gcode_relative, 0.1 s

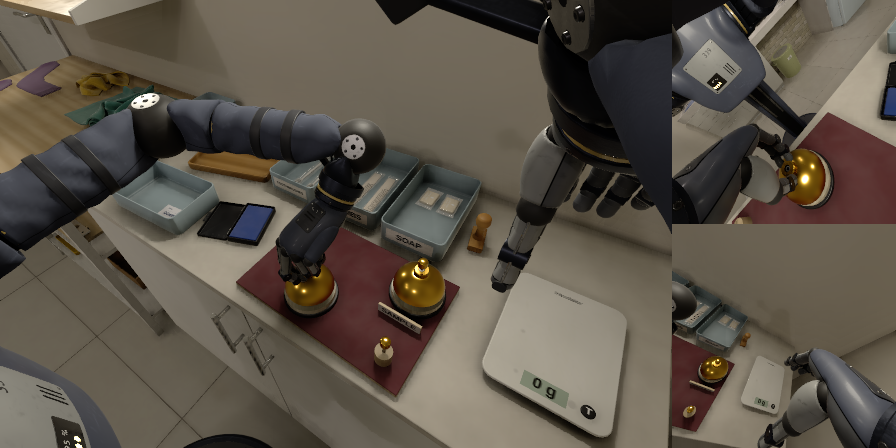R 501 -246 1205, 0 0 -100, 100 0 0, 96, tips 15 -12 123, 21 106 124, 4 106 125, -13 107 122, -28 104 102. L 459 28 948, 1 -1 -100, 99 -12 1, 17, tips 17 -31 124, 24 -63 125, 6 -62 124, -10 -43 56, -22 -42 51. Camera 265 -272 1409, 46 52 -72, 71 -70 -5

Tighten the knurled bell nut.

T2 G91 G1 X-0.4 Y-0.5 Z-0.2 A0.0 B-0.1 C-10.5 S1.8
